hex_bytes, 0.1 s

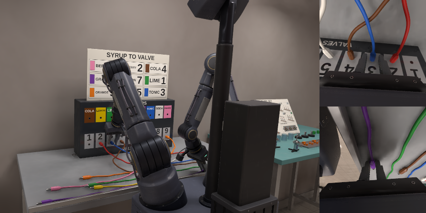R 234 458 1204, 44 85 30, -57 0 82, 14. L -229 394 1370, -27 85 45, -86 0 -51, 29. Base. Camera 475, 1 14 99, 100 -5 0

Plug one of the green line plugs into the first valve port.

7CD8107B37EC7FF7DAFFE82781C7A5800800800BB6800800800
